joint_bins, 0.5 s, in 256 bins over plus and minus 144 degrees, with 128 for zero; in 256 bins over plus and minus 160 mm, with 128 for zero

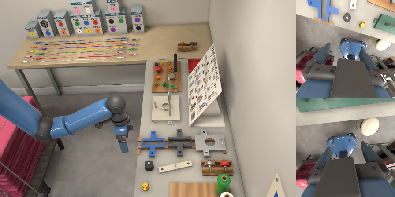R joints -12 2 105 0 -108 12, 439 -141 198, 0 0 -100, 0 -100 0, 94. L joints 3 15 98 0 -113 -3, 518 239 248, 0 0 -100, 0 -100 0, 94. Torso joints 816. Base. Camera 679 -479 1175, -4 72 -69, 100 -3 -9

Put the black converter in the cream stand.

128 128 128 128 128 128 255 128 128 128 128 128 128 255 128 181 115 126
